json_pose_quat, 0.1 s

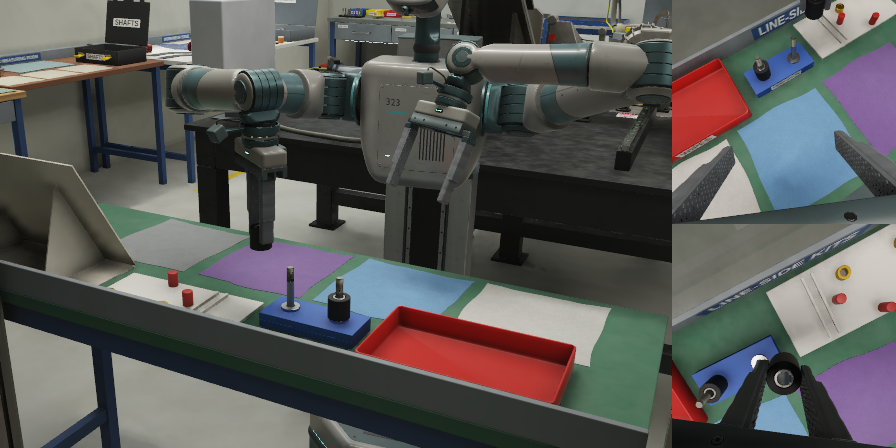R 681 -157 171, 0 -1 -100, -68 -73 0, 39. L 482 86 226, 38 -24 -89, -53 -85 0, 128. Base. Camera 1837 371 645, -89 -30 -34, -32 95 1
{"right": {"position": [0.681, -0.157, 0.171], "rotation": [0.003, 0.931, -0.366, 0.001], "gripper": 0.039}, "left": {"position": [0.482, 0.086, 0.226], "rotation": [0.065, 0.935, -0.267, 0.224], "gripper": 0.128}, "base": [0.000, 0.000, 0.000]}

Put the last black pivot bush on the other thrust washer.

{"right": {"position": [0.683, -0.112, 0.171], "rotation": [-0.001, 0.938, -0.347, 0.001], "gripper": 0.000}, "left": {"position": [0.482, 0.087, 0.226]}}
